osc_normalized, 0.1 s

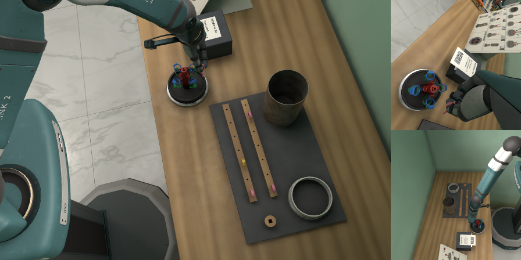R 477 307 134, 7 -42 -90, 31 87 -38, 0, tips 15 42 124, 24 51 125, 6 54 125. Base. Camera 418 -187 945, 1 36 -93, 97 -22 -8

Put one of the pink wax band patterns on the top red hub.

[-0.025, 0.056, 0.006, -0.044, 0.032, 0.104, 1.00, 0.000, 0.000, 0.000, 0.000, 0.000, 0.000, 0.000, 0.000, 0.000, 0.000, 0.000, 0.000]
